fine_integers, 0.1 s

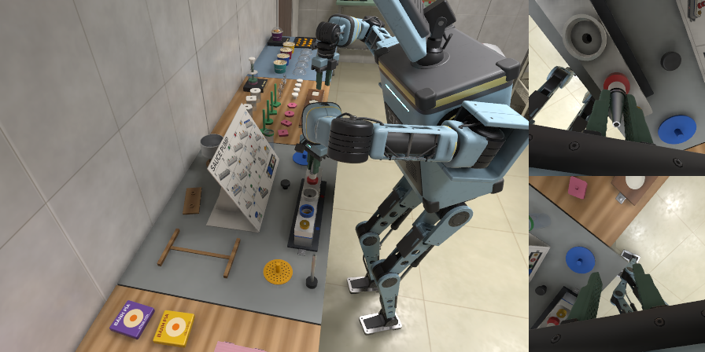R 259 -400 283, 1 0 -100, -83 -56 0, 41. L 374 -35 142, 0 -1 -100, 45 -89 0, 19. Base. Camera 630 904 916, -7 -76 -64, -99 11 -3
25897,-40008,28317,27703,-14782,117,4114,37365,-3475,14159,30498,7303,-88,1888,0,0,0

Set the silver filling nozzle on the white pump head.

25892,-40003,28313,27704,-14779,116,4114,37363,-3474,13860,30496,7310,-79,1096,-3,-1,0
